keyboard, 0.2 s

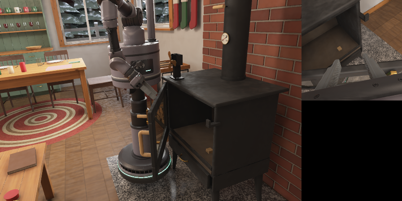R -7 376 1096, 69 72 -9, -11 -2 -99, 55. Camera 1249, -2 35 94, 100 7 0

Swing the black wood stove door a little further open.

> a40 f16 w11 k1 e6
